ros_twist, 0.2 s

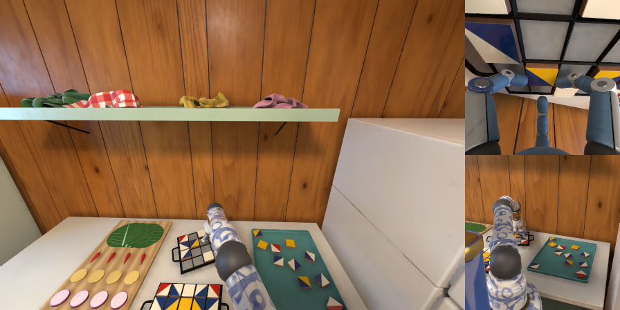R 736 294 36, 36 16 -92, 4 98 18, 40, tips 0 -34 134, 26 16 134, -18 10 130. Base. Camera 33 155 768, 93 3 -35, 4 -100 0

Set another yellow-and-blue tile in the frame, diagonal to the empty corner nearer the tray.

twist: {linear: {x: 0.002, y: 0.001, z: 0.011}, angular: {x: 0.00, y: 0.00, z: 0.00}}
gripper: {position: 0.044}
thumb: {thumb_x: 0.000, thumb_y: -0.013, thumb_z: 0.008}
index: {index_x: 0.017, index_y: 0.017, index_z: 0.005}
middle: {middle_x: -0.013, middle_y: 0.009, middle_z: 0.000}
cmd_vel: {linear: {x: 0.000, y: 0.000}, angular: {z: 0.00}}
